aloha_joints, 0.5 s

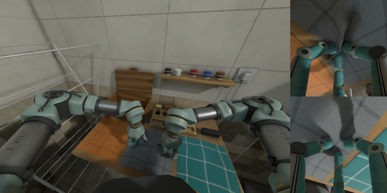R joints 91 38 -103 129 -126 96 -8, 374 -145 13, 0 0 -100, -34 -94 0, 23, tips 0 -21 144, 16 10 144, -16 9 144. L joints 94 17 -105 107 -117 90 -47, 435 24 12, 0 0 -100, -34 -94 0, 12, tips 0 17 143, 11 -6 142, -11 -6 142. Torso joints 297. Base. Head -3 33. Camera 114 -6 532, 83 -5 -55, -6 -100 0
[1.646, 0.291, -1.838, 1.860, -2.039, 1.564, -0.817, 0.08, 0.000, 0.017, 0.143, 0.011, -0.006, 0.142, -0.011, -0.006, 0.142, 1.592, 0.662, -1.789, 2.247, -2.201, 1.677, -0.143, 0.16, 0.000, -0.021, 0.144, 0.016, 0.010, 0.144, -0.016, 0.009, 0.144, 0.297, 0.000, 0.000, 0.000, -0.058, 0.579]

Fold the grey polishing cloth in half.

[1.641, 0.289, -1.842, 1.854, -2.040, 1.562, -0.820, 0.14, 0.000, 0.019, 0.145, 0.014, -0.008, 0.145, -0.015, -0.008, 0.146, 1.589, 0.659, -1.792, 2.241, -2.201, 1.676, -0.145, 0.35, 0.000, -0.034, 0.149, 0.028, 0.016, 0.149, -0.028, 0.016, 0.148, 0.297, 0.000, 0.000, 0.000, -0.058, 0.579]
